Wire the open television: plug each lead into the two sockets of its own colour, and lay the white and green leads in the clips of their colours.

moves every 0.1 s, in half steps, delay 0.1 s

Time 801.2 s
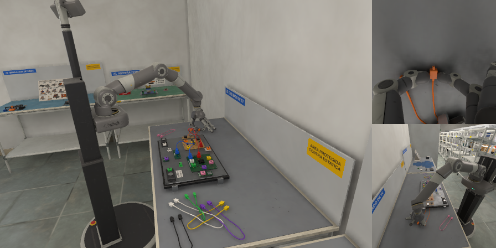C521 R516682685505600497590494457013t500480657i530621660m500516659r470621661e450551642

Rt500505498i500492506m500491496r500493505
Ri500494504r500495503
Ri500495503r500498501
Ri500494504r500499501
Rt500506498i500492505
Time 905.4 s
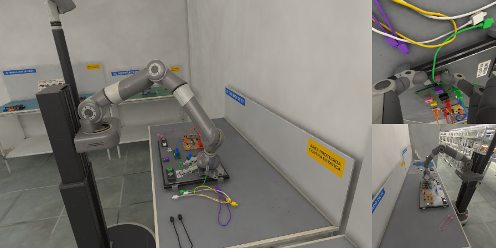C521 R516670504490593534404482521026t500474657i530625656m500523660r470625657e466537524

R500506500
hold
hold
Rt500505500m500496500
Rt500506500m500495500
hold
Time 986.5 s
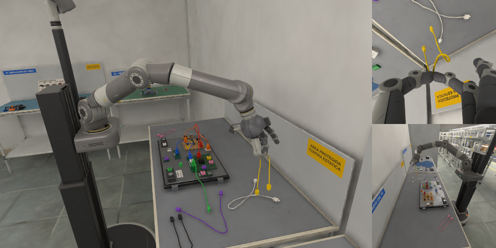C521 R574615458539592494548486587000t500487658i530595676m500506661r470594676e454532488

R489490588528564504500
R488490590530568500500
R486490591530568497500
R484492592528568494500
R486498594525568496500
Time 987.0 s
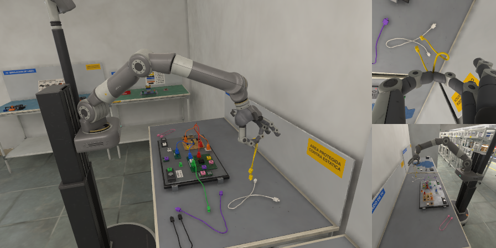C521 R571613482535594496587469538000t500487658i530595676m500506661r470594676e453522502

R487506592521568501500
R489512591519568506500
R489516591519568508500
R487516592522570509500e512510559
R486516591522572506500e507508552
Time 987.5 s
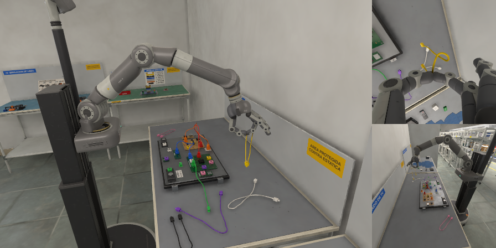C521 R567615508530595493590469469000t500487658i530595676m500506661r470594676e453517521

R486518588522572503500
R486520591523570497500
R485522589522570493500
R488522577518562494500
R492528562515550494500
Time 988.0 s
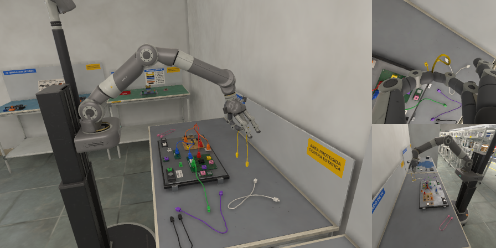C521 R564620533526596495548483414000t500487658i530595676m500506661r470594676e453518536

R493540540512536496500
R495546524508522501500
R496546518507514502500
R499544521506508501500
R494542532503504500500
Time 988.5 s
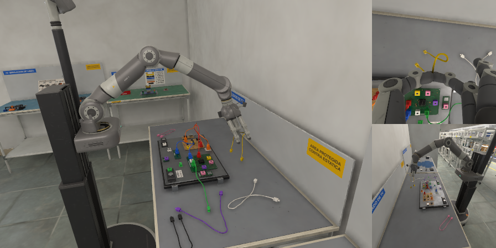C521 R562631544526596497518492402000t500487658i530595676m500506661r470594676e455521544

R493536540
R491534547500500500500
R490532550
R492532549
R492536546500502500500
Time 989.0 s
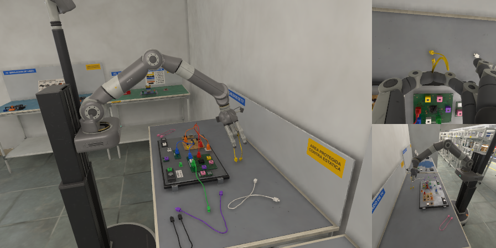C521 R560641556526597498516493402000t500487658i530595676m500506661r470594676e457526550

R494538545
R495540544
R495544544
R494544542
R496544541
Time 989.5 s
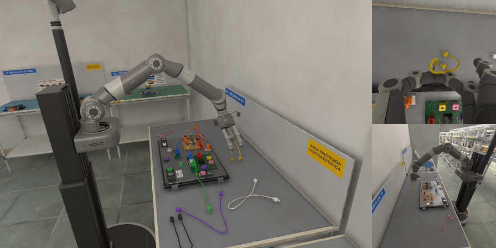C521 R558652568525597497515493401000t500487658i530595676m500506661r470594676e458533558

R496544538
R497542535
R497538530
R495536524
R496534518
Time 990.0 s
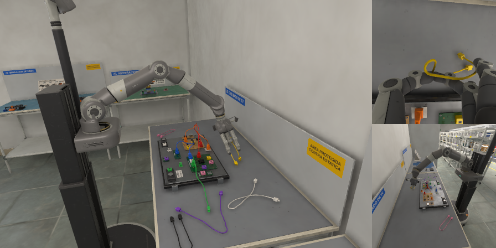C521 R557664578525597497515493401000t500487658i530595676m500506661r470594676e460541564

R496534518
R496534518
R496534515
R498530514
R498522511
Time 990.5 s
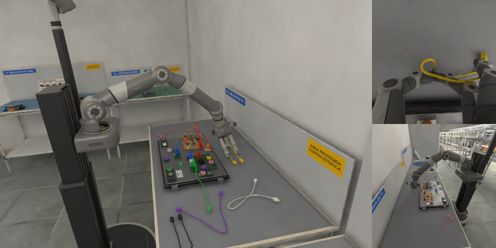C521 R556674584526597497515493401000t500487658i530595676m500506661r470594676e461548568

R498512507
R500506503
R500502500
hold
hold
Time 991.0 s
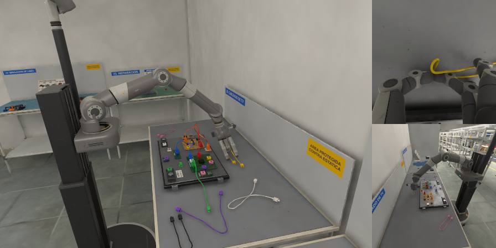C521 R556678585526597497515493401000t500487658i530595676m500506661r470594676e462551569

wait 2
Rt500504497i500502499m500492494r500503499
Rt500492500i500514492m500507498r500512494
Rt500480502i500522487m500524500r500522488
Rt500475503m500529501r500521487
Ri500516489r500516489
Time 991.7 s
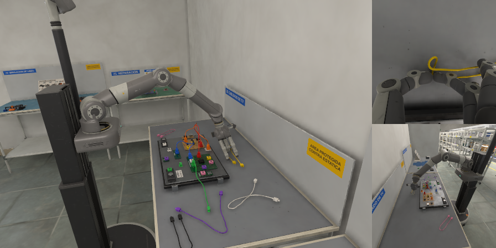C521 R556677585526597497515493401007t500482658i530606670m500512660r470605671e462551569

Ri500511491r500512490
Rt500495499
Rr500505496
Ri500504497
hold
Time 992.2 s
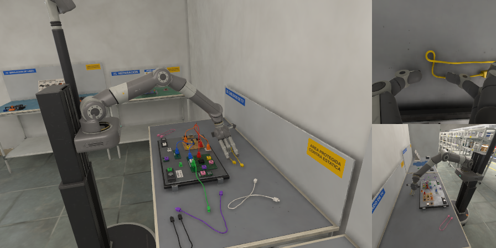C521 R556677585526597497515493401049t500463659i530622660m500535662r470624657e462551569

Ri500503497
Ri500501499
hold
R497490500
R494476499
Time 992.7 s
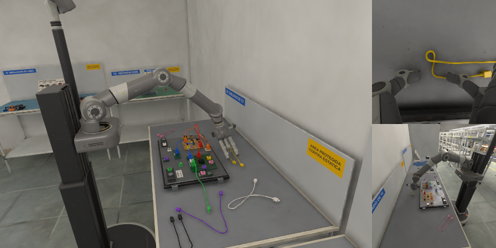C521 R556677585526597497515493401050t500462659i530625657m500535662r470625657e462551569

R493460498
R494450495
R493444488
R495442476500500503500
R498440464e495458471
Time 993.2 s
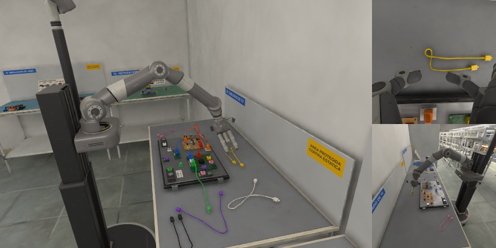C521 R554665583526597497515493401050t500462659i530625657m500535662r470625657e459542568

R500442457499500506500e495460464
R503450460
R502466473
R499482486
hold
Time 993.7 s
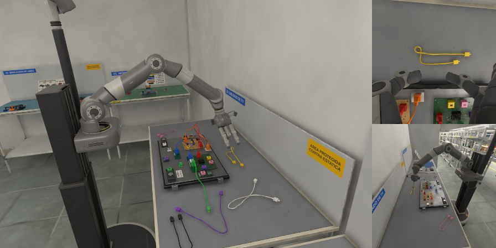C521 R554652574523597497516493401050t500462659i530625657m500535662r470625657e457532561

hold
R500500500
hold
R494502482500508503500t500508499m500492499
R484508449500520503500t500512499m500488499
R475512421501532504500
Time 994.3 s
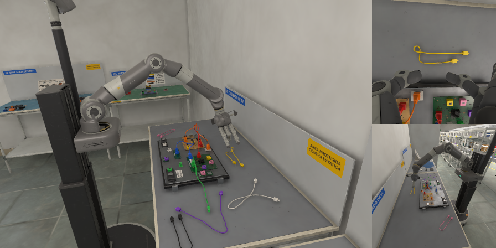C521 R554652572522597496513493401048t500463659i530625657m500534662r470625657e456531560

R467514400501542504500m500494499
R463516392500548507500t500501499m500498499
R463516388500548507500t500502498i500496503m500496497r500496503
R463518385500548507500t500498499i500499500m500499499r500500501
R463518385502548506500t500501499i500498502m500495499r500498502
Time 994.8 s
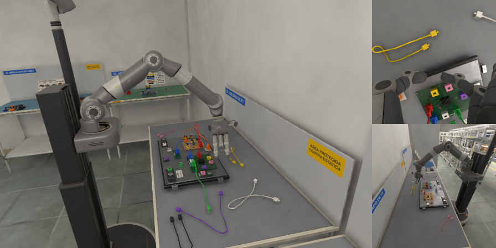C521 R545656545515598490474494404027t500473658i530624657m500523660r470624657e456527555

R461518386502548506500t500501501i500503498m500501502r500502498
R461516386502548506500t500502500i500501500m500498500r500500501
R462516383504548505500t500501501i500501499m500503501r500502499
R463518385504548505500m500502500e516508445
R462518383505548506500
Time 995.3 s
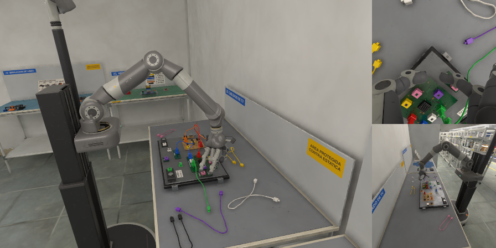C521 R534660513504599488433494426023t500474658i530624657m500521660r470624658e459528545

R463518385505548504500
R463516385505548504500r500501499
R460516385505548504500
R461518386507548502500
R463518388506546501500
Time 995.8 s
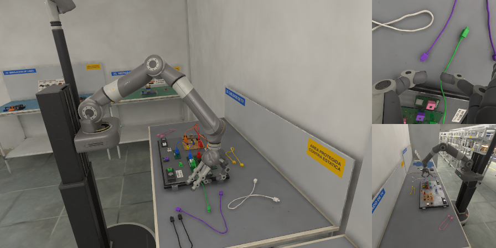C521 R523666481496600494407494464026t500474658i530625657m500523660r470623658e464532527

R466522403504540502500
R475524424503532500500
R484522449502520499500
R491518474500510500500
R496510491500504500500
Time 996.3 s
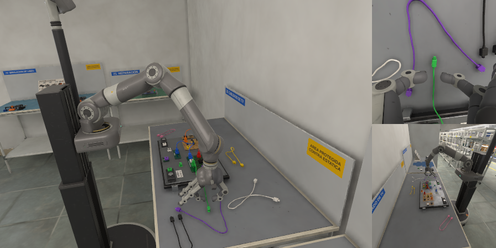C521 R515672457494600500400494497026t500474658i530625657m500523660r470623658e466540512

hold
hold
hold
R503514500
R503528500500502500500
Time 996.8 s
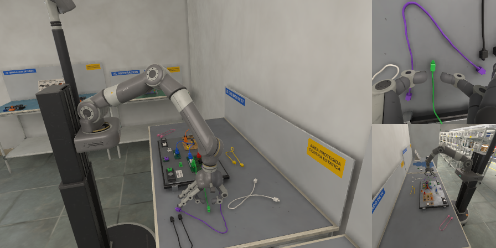C521 R514673456494600500400494499026t500474658i530625657m500523660r470623658e466541511

R503536500
R503532500
R500522500
R504508499
R507502500
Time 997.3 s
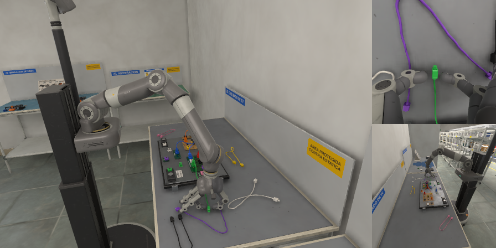C521 R515681456494600500400494500026t500474658i530625657m500523660r470623658e468547510

R507502500
R503504500
R500504500
R500502500
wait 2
Rt500505500m500495500
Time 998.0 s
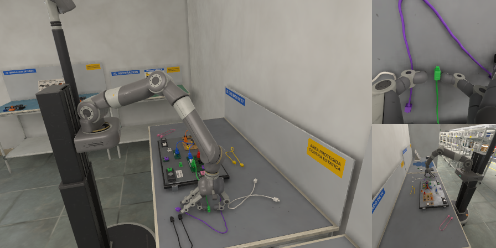C521 R516682456494600500400494500025t500475658i530625657m500523660r470623658e469548510

hold
hold
Rt500504500m500495500
Rm500495500
Rt500503500m500495500
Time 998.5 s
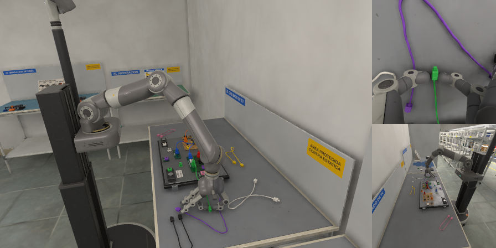C521 R516682456494600500400494500014t500480658i530625657m500517660r470623658e469548510

Rt500503500m500495500
Rt500504500m500495500
Rt500501499i500499501m500498499r500501499
Rt500503498i500495504m500494497r500498501
Rt500506497i500493506m500490495r500494505
Ri500493506m500489495r500492507
